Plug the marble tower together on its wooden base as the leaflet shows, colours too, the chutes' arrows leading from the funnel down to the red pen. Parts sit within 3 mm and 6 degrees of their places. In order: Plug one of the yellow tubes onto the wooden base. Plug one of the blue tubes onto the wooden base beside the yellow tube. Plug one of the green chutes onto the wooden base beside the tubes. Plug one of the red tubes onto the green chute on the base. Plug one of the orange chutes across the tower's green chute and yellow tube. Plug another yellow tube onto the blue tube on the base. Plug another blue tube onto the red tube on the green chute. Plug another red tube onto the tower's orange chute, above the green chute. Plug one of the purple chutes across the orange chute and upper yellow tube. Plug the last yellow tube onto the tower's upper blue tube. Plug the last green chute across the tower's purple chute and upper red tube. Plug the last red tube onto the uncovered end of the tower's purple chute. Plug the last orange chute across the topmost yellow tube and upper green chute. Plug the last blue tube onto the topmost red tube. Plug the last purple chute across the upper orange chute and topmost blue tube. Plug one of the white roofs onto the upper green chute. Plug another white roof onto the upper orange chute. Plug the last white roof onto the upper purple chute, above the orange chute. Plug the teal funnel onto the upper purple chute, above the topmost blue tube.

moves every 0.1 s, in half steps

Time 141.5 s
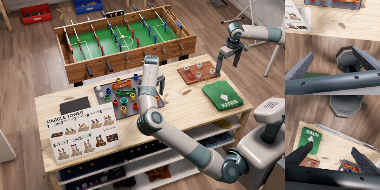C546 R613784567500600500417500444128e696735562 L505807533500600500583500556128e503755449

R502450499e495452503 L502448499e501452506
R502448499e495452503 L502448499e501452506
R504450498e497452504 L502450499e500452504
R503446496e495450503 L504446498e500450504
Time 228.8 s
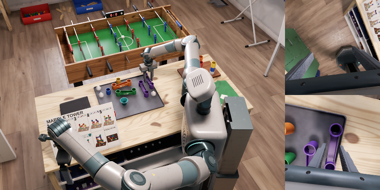C546 R502900668500600500593500538043e572791640 L419783409500600500502500600128e486731358

R502512499500500500460
R503502496500500500460
R501498497500500500464
hold
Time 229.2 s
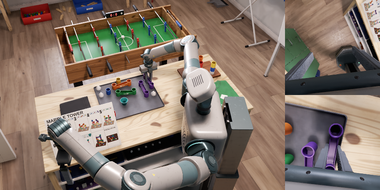C546 R502902668500600500593500538024e571791640 L419783409500600500502500600128e486731358

R502496499
R502480499
R502458499
R501422497e534504497
R506396499e547506495
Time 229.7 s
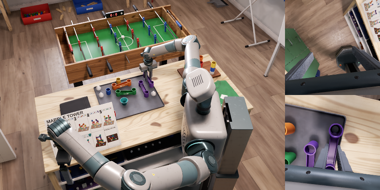C546 R502896668500600500593500538024e574791640 L419783409500600500502500600128e486731358

R528384507500498500500
R557386517500494500500
R596400529500488500500
R628412538497484499500e608504474
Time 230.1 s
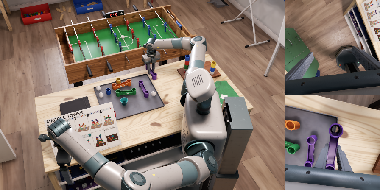C546 R510877670499600501591500541024e587792638 L419783409500600500502500600128e486731358

R648424544499482498500e613506467
R656432546499482498500e610506462
R659436547499482498500e604498458
R660440549499482498500e592492460
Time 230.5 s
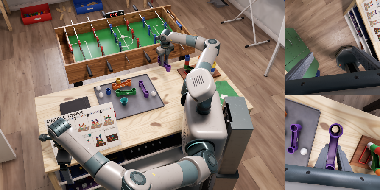C546 R535865677499600500586500550024e607793631 L419783409500600500502500600128e486730358

R660446549500480500500e586486458
R662454550502480499500e576486461
R664462549502480499500e571484459
R666470548501482497500e561486461
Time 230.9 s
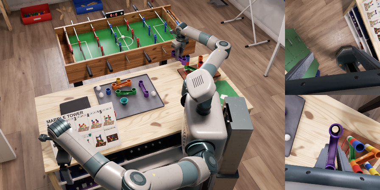C546 R563857685499600500580501560024e621791623 L419784409500600500502500600128e486731359

R667478550499482498500e549488467
R667484550500480500500e540494472
R666488553502480499500e530496479
R665492551502480499500
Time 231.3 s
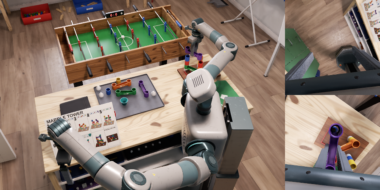C546 R592853693499600499572501569024e629790617 L419783409500600500502500600128e486731359

R656502546501482497500
R638512542502484499500
R599534530
R558552519504494498500
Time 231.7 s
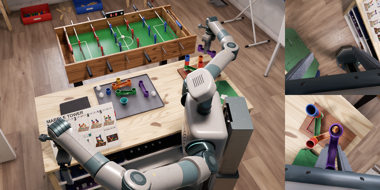C546 R616856700498600499565502576024e630789617 L419783409500600500502500600128e486731359

R526560507e496536502
R508554503501498497500e493534504
R502534499
hold
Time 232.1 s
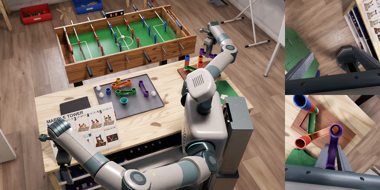C546 R619865701500600500564500577024e629794617 L419783409500600500502500600128e486731359

hold
R501498497
hold
R501500497
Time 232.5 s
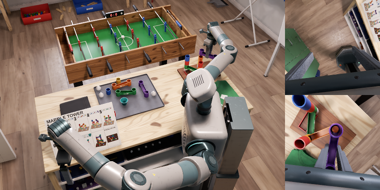C546 R619866701500600500564500577024e629795617 L419783409500600500502500600128e486731359

R501512497
R501526497
R502532499
R502530499
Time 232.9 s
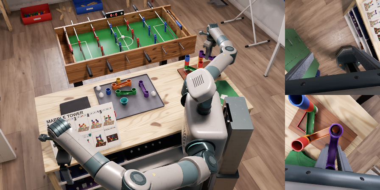C546 R619870701500600500564500577024e629797617 L419783409500600500502500600128e486731359

R502522499
R501516497
R501508497
hold
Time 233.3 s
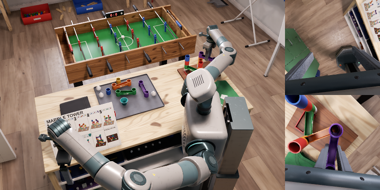C546 R619872701500600500564500577024e628798617 L419783409500600500502500600128e486731359

hold
R502504499501500502500
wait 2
R502502499501500502519
hold
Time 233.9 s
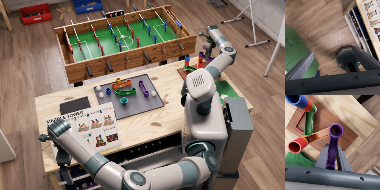C546 R619873701500600500564500577026e628798617 L419783409500600500502500600128e486731359

R502500499
R501492497
R501478497
R501464497
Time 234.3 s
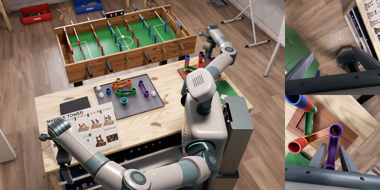C546 R619872701500600500564500577043e629798617 L419783409500600500502500600128e486731359

R501436497
R498412496e504456503
R476410492e504456500
R446424484e501466502
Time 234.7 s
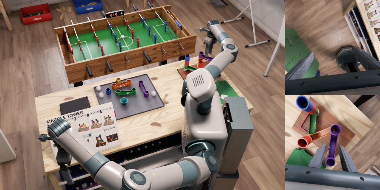C546 R618860701500600500564500577043e630791616 L419783409500600500502500600128e486731359

R404454476500502500500e495486504
R369478468
R347502463498502501500
R339512462498502501511e464508526
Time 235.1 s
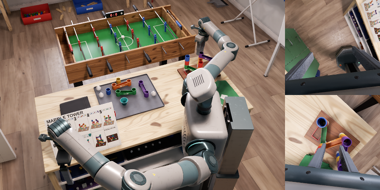C546 R598854697500600501565499576043e629789617 L419783409500600500502500600128e486730359

R337518462498504501500e453514532
R337520462e444518536
R337520462e438512537
R339522461499502503500e427512542
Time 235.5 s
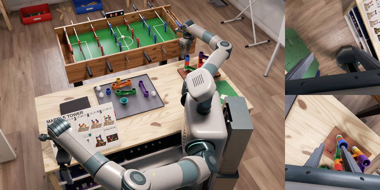C546 R569858692500600500566500575054e620791623 L419783409500600500502500600128e486730359

R339524461e419506544
R339526461501504502500e412508543
R339526462e401502544
R339526462e395504540
